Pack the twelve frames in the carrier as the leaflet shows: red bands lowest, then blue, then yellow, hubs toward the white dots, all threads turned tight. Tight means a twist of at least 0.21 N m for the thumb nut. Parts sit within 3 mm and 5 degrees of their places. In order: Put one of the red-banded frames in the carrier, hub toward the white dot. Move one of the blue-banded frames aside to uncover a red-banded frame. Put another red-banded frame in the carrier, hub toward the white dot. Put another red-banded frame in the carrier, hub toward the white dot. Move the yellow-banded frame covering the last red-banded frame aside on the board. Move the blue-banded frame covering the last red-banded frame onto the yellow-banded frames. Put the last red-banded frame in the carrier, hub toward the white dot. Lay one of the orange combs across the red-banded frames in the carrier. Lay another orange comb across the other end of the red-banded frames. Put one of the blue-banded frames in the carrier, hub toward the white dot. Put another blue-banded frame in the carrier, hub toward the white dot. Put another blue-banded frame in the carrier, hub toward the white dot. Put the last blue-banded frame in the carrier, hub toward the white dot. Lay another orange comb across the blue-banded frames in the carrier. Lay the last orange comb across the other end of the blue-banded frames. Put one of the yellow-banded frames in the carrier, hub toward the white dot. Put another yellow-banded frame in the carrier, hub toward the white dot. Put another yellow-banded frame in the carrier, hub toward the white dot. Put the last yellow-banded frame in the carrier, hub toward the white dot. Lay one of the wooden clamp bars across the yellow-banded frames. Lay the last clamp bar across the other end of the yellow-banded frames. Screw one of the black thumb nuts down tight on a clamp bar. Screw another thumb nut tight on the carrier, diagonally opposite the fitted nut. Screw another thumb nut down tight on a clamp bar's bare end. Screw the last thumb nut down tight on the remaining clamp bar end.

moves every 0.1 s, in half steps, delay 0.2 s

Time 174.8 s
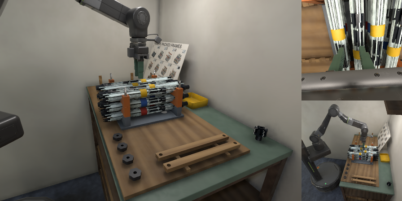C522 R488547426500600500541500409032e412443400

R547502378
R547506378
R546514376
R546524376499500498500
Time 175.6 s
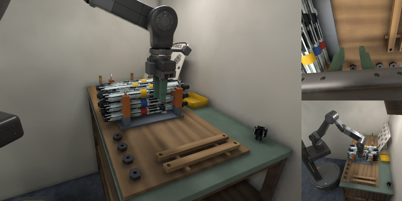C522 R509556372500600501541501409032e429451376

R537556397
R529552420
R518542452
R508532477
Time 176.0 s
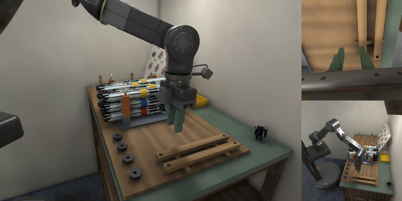C522 R518568350500600501541501409032e439463365

R502520491
R499512498
hold
hold
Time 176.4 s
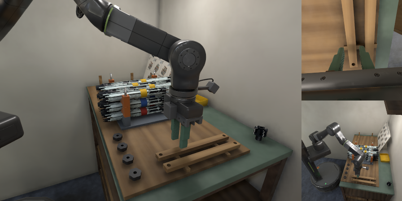C522 R519574346500600500541500409032e441467363

R498498501
hold
R498502501
R498510501
R496520501
R496528501
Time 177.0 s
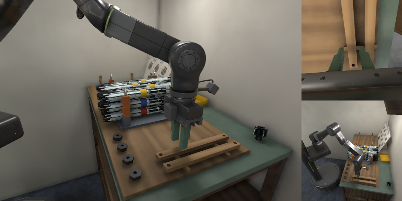C522 R520575347500600500541500409032e442468363

R498530501
R498520501
R498508501
R498502501
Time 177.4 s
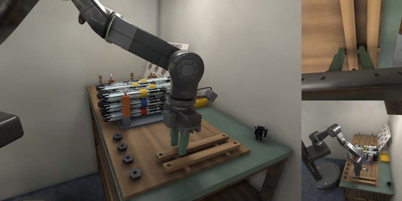C522 R519581347500600500541500409032e443471363

hold
R500498500500500500468
hold
hold
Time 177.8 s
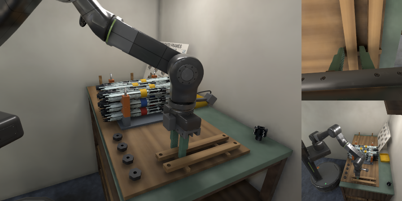C522 R519581347500600500541500409032e444471363

hold
hold
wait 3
R498482499
R497462503500498500500
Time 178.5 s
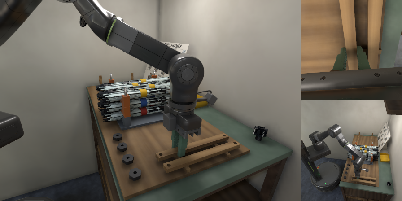C522 R520581347500600500541500409021e444471363

R498430515500490500500
R498406533500480500500
R500390564500462500500
R502386593500442500500
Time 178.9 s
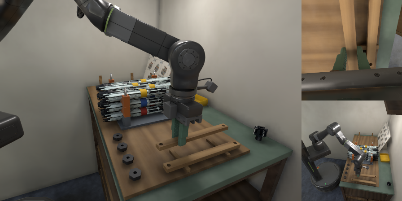C522 R520568350500600500548500412021e439464365

R503386615500430500500
R504390625500422500500
R501412630500420500500
R501436632500420500500
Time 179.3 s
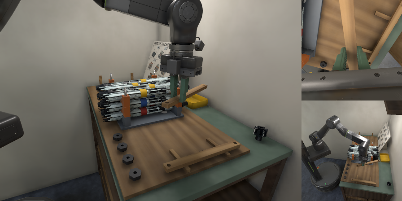C522 R520543374500600500585500447021e432455377

R503466631502418499500
R503488629502420499500
R502498617502428499500
R502502601500438500500
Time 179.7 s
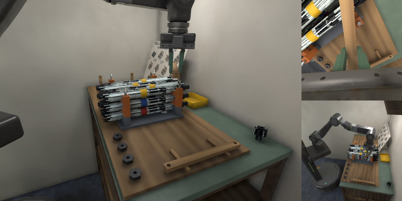C522 R521535403500600500600500505021e431458390

R500514570500456500500
R499530542502474499500
R498534515502488499500
R499530502
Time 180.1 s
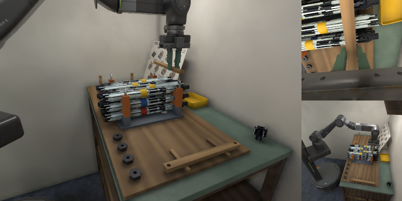C522 R522538419500600500592500540021e432465399

R498516501
hold
R496498499
hold
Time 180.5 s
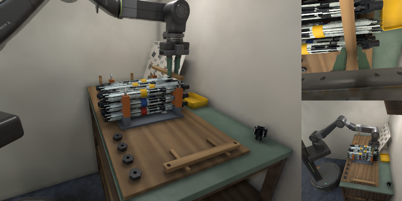C522 R522543420500600500591500541021e433466400

R498498499
hold
R498500499
R498504499
R498512499
R498516499
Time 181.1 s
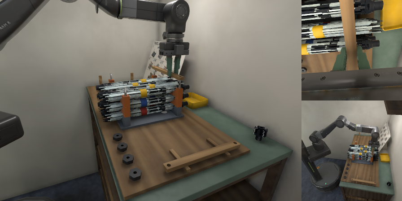C522 R522543420500600500591500541021e433466400

R498510499
R498502499
hold
hold
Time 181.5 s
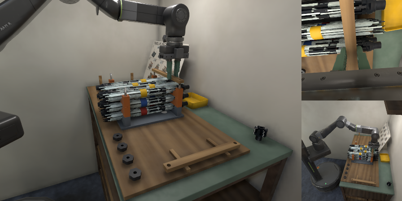C522 R522546420500600500591500541021e434467400

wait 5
R496506499
R496514499
R498520499
R498520499
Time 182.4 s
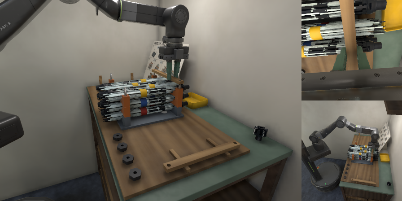C522 R522548420500600500591500541021e434467400

R498514499
R498506501
hold
hold
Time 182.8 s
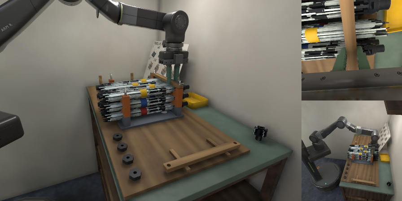C522 R522552420500600500591500541021e434468400

hold
R498498499500498500511
hold
hold
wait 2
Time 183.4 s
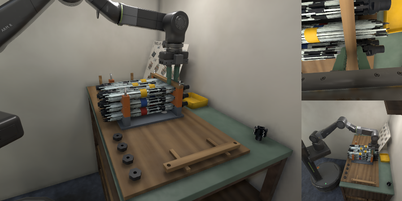C522 R522552420500600500591500542021e434469400

hold
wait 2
R496482499
R496462499
R497444497500502500500
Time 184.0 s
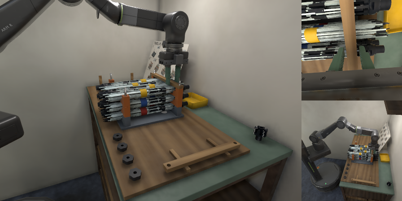C522 R522551420500600500591500542032e434468400

R497440490500506500500
R500458467500516500500
R499482442500530500500
R499494411500548500500
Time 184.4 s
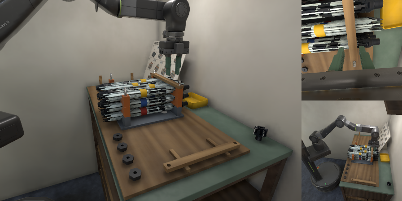C522 R522540417500600500593500536032e433464398

R499496386500560500500
R501498371500568500500
R501500369500572500500
R500502368500572500500
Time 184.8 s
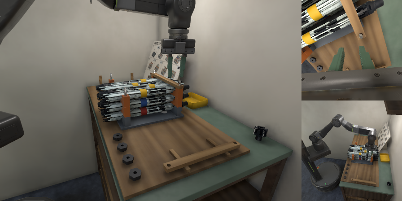C522 R523540394500600500600500494032e433459386

R500506368499570498500
R500528368500570500500
R501554369498570501500
R502582373498568501500
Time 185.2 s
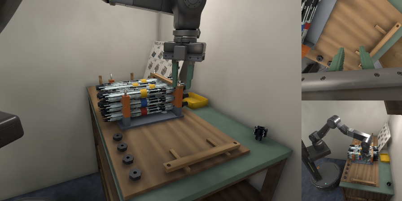C522 R523542365500600501582500443032e434457372

R501600384500562500500
R499604411500548500500
R501594440498534499500
R498568469498518499500
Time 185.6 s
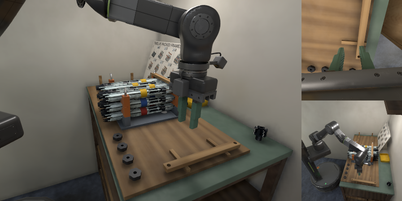C522 R524563341500600501548501413032e441467360

R497540490
R500516500
hold
R498498501500500500500
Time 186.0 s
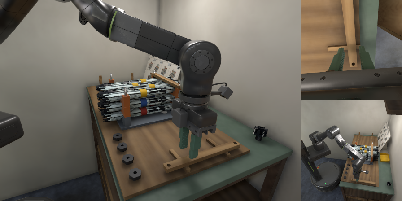C522 R524574337500600500541500409032e444472358

hold
R498500501
R498510501
R498522501
R498528501
R498528501
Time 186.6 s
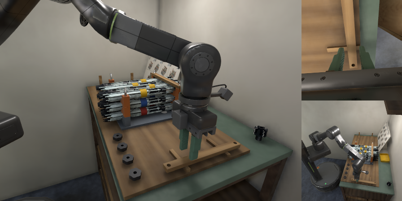C522 R524576336500600500541500409032e445474358

R498520501
R498510501
R498502501
hold
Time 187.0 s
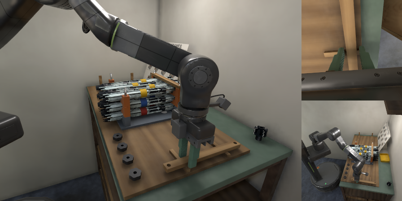C522 R524581337500600500541500409032e446476358

hold
R498498501500500500468
hold
hold
hold
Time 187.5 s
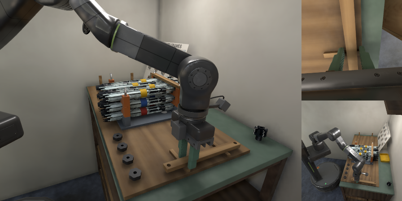C522 R524581337500600500541500409026e446476358

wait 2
R498482501
R497460503
R488430511500492500500
R476406525500480500500
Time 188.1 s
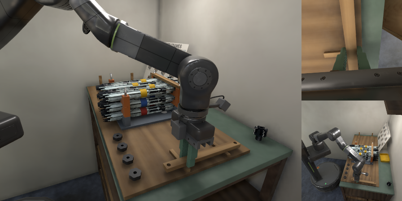C522 R524579337500600500541500409021e445474358

R457390549500464500500
R438388570500448500500
R424394588500436500500
R414406597500428500500
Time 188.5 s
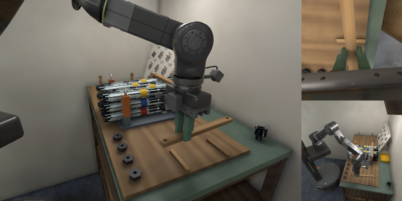C522 R517559344500600500559500419021e433455363

R410436600501424502500
R410466600501424502500
R413488601501424502500
R411496602501424502500
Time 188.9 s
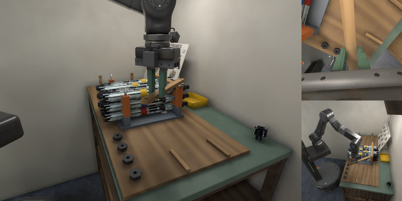C522 R499541365501600500592499461021e415437373

R414500597500426500500
R419500592500432500500
R434498573500446500500
R454498551502460501500
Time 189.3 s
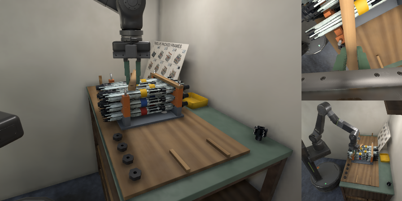C522 R480541387501600499599499517021e402430381

R474498527502478501500
R488500511500492500500
R495506503
R498510499
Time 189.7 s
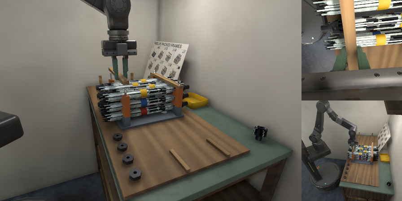C522 R472541397500600500591500541021e398428384

R498508499
hold
hold
hold
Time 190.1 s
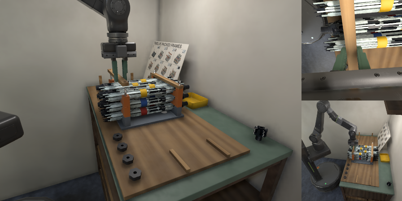C522 R472543397500600500591500541021e398428384

R500500500
R500504500
R498512499
R498516499
R498512499
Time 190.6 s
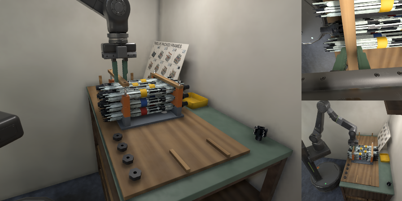C522 R472544397500600500591500541021e399429385

R498506501
hold
hold
R498498499
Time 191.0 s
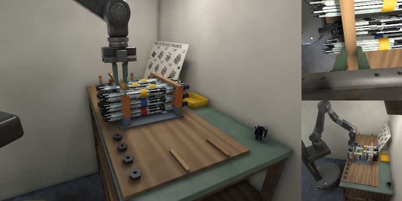C522 R472546397500600500591500541021e400430385

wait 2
R498506499
R498516499502500501500
R498520501
R498520501500500500500
R496514499
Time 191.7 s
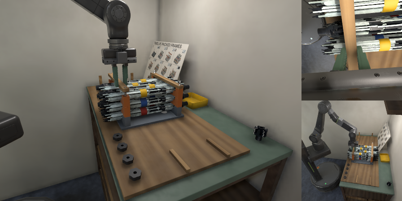C522 R472549397500600501591500541021e402431385

R498506499
hold
hold
hold
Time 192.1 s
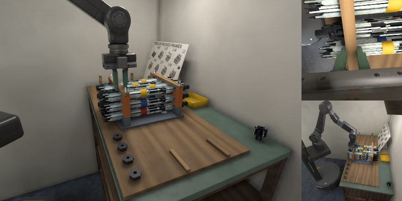C522 R472551397500600500591500541021e403431386

R498500501500500500511
hold
hold
hold
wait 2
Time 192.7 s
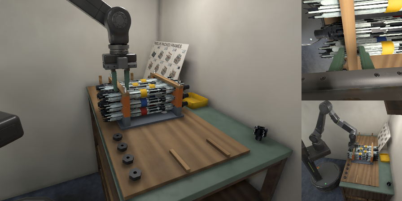C522 R472552397500600500591500541032e403432386

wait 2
R498482499
R498462499500500500510
R497442497
R497434490500504500500
R498450469500516500500
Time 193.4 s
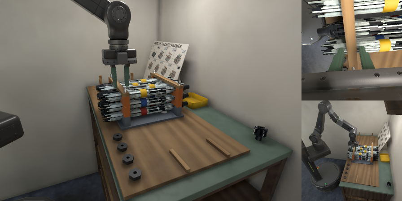C522 R472544397500600500591500541032e400429384

R498476445500528500500
R498502414500544500500
R499524393500556500500
R500554397500552500500
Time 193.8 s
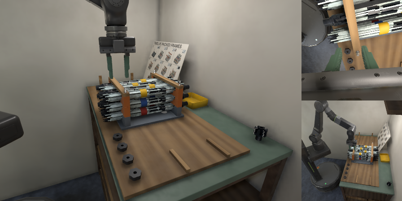C522 R472538385500600500598500521042e397426378

R499578416499542498500
R498594447498528499500
R498600476498514501500
R498598492
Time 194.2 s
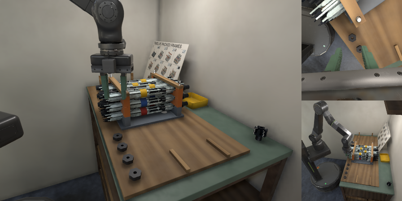C522 R472554367500600501599500489042e406431372

R498588499
R498564501499500498500
R498538501
R498514501
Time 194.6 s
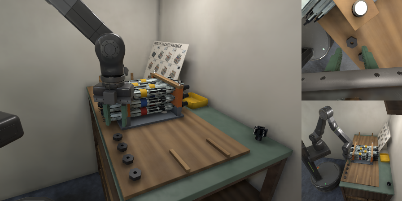C522 R472573366500600500599500487042e418440374

hold
R498498501
hold
hold
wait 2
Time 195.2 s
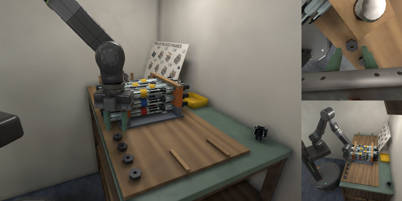C522 R472575366500600500599500487042e419441374

R501500502
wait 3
R498512499500498500500
R498526501500494500500
R498534501
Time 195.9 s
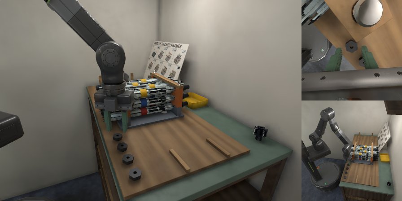C522 R473576366500600500599500487042e420442374

R498532501
R498522499
R498512501
hold
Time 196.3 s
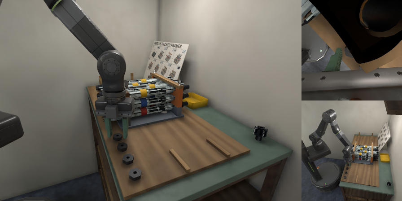C522 R472583366500600500599500490042e424446375

hold
R498498499500500500460
R498498499500500500460
R498498501500500500460
hold
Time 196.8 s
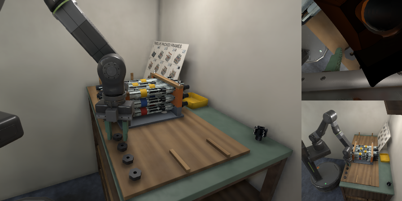C522 R472584366500600500599500490042e424446375

R500500500500500500470
hold
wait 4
R498482501
R498462501
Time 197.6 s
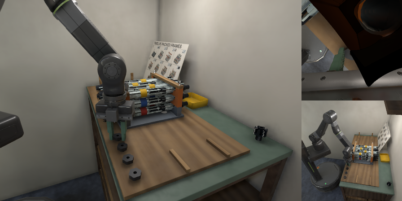C522 R473584366500600500599500490030e425446375

R498432501499498498500
R499406502500492500500
R501390510500476500500
R503388520500456500500
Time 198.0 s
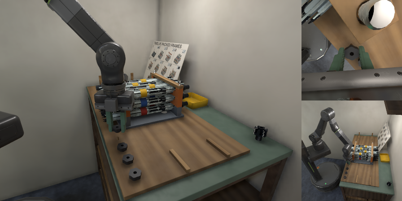C522 R473570366501600500600499492030e416438374

R506386531501432502500
R511388541501412502500
R512404546500400500500
R510426547500398500500
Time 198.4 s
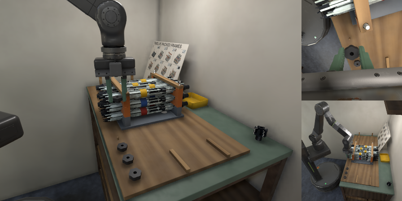C522 R474545373500600500592500540030e402429374

R509462543500404500500
R510494539500416500500
R508520529500438500500
R503532518500462500500
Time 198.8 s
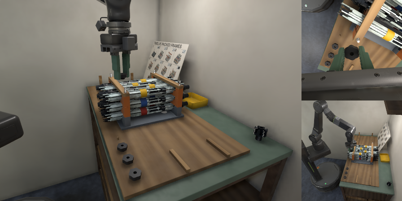C522 R477536382500600500543500590030e399427377

R500530506502482499500
R499520502502494499500
R498510499
hold
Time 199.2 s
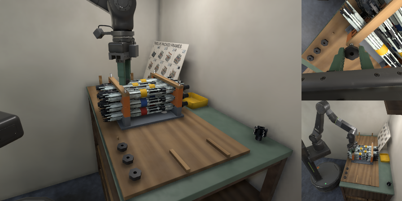C522 R478542384500600501526500597030e402430379

hold
hold
R498502501
R498506501
R498516501
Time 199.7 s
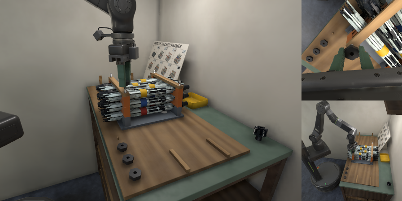C522 R478543384500600501526500597030e403430379

R498524501
R498520501
R498508501500500500500
hold
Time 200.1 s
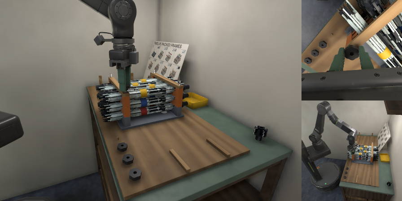C522 R478547384499600500526500597030e405431380

hold
R498502501500524500500
R498502501500552500500
R498502501500582500500
